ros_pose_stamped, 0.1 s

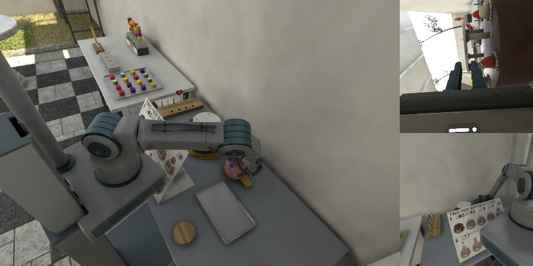R 549 -95 151, 24 97 -1, -1 -1 -100, 16. Base. Camera -86 -489 882, 54 46 -70, 69 -72 6
pose: {position: {x: 0.5491, y: -0.0948, z: 0.1505}, orientation: {x: -0.705, y: 0.089, z: -0.079, w: 0.699}}
gripper: {position: 0.0158}
base: {forward: 0.0000, left: 0.0000, turn_left: 0.000}

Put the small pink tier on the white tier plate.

pose: {position: {x: 0.5420, y: -0.1403, z: 0.1515}, orientation: {x: -0.707, y: 0.098, z: -0.088, w: 0.695}}
